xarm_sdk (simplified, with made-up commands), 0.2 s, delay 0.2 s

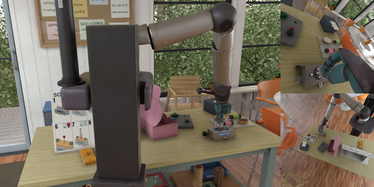R 369 -433 101, 2 -2 -100, 94 -34 2, 1, tips 15 38 124, 23 53 125, 5 55 125, -10 43 56, -22 41 51. Base. Camera -823 -139 589, 96 8 -28, 8 -100 -2
arm.set_servo_cartesian([368.9, -432.9, 101.1, 178.7, 0.7, 70.2])
arm.set_gripper_position(6)
arm.move_thumb(14.9, 38.4, 124.2)
arm.move_index(23.0, 52.6, 124.7)
arm.move_middle(5.3, 55.4, 125.3)
arm.move_ring(-10.0, 42.9, 55.7)
arm.move_little(-21.9, 41.4, 50.8)
base.move(0.0, 0.0, 0.0)

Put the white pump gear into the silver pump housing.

arm.set_servo_cartesian([369.6, -432.6, 80.5, 178.3, 1.6, 70.5])
arm.set_gripper_position(0)
arm.move_thumb(14.1, 49.0, 120.4)
arm.move_index(22.4, 50.0, 123.6)
arm.move_middle(5.2, 47.4, 121.4)
arm.move_ring(-10.3, 42.7, 55.7)
arm.move_little(-21.5, 41.4, 50.9)
base.move(-0.1, 0.0, 0.0)
